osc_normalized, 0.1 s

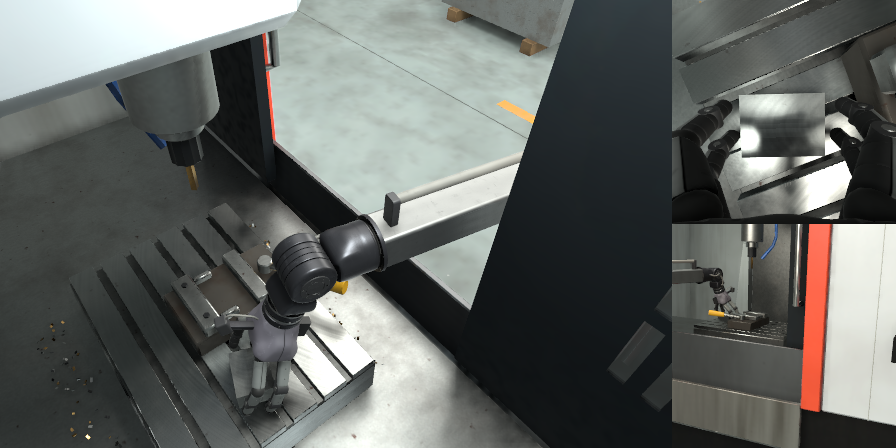R 541 1032 24, 21 33 -92, 84 -55 0, 103, tips 18 -60 147, 18 59 147, -18 59 147, -18 -59 147. Camera 189 1260 765, 44 -55 -71, -78 -63 1

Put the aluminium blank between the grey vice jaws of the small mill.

[-0.003, -0.002, -0.001, 0.000, 0.000, 0.000, -0.55, 0.000, 0.029, 0.000, 0.000, -0.023, 0.000, 0.000, -0.024, 0.000, 0.000, 0.024, 0.000]
